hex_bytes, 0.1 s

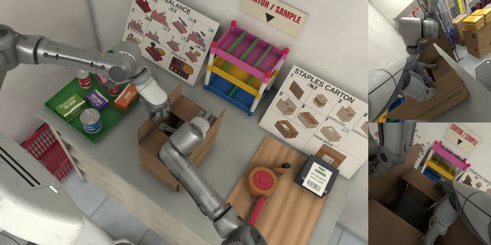R 92 1022 543, -8 100 6, 54 -1 84, 104, tips 6 -40 114, 25 142 112, 7 144 111, -11 144 108. L -41 934 569, 1 100 -1, -81 1 59, 1, tips 17 -39 134, 22 -55 135, 7 -56 134, -11 -55 131. Base. Camera 2024, 6 86 51, 100 -6 0

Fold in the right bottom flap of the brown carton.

8008008008008008000008008008008008008007F97EE8078008008008147B57EC86D8047F4FFA8008008008057F1803800800800800800800800800800
